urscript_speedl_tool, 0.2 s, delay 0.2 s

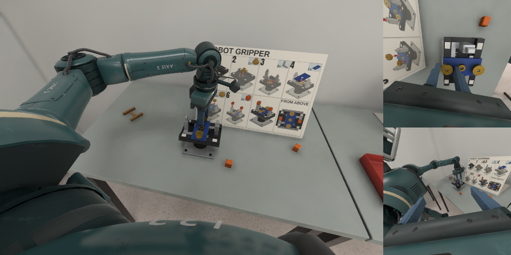R 390 123 -34, -72 19 66, 68 5 73, 110. L 40 382 432, 0 100 0, -42 0 -91, 32. Base. Head 33 45. Camera 485, 0 70 71, 100 0 0

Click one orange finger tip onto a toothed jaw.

speedl(in_tool([0.000, 0.000, 0.000, 0.00, 0.00, 0.00]), a=5) # right
rq_move(0) # right
speedl(in_tool([0.058, 0.003, -0.177, 0.06, 0.07, -0.19]), a=5) # left
rq_move(181) # left
set_base([0.000, 0.000, 0.00])
set_head([0.00, 0.00])
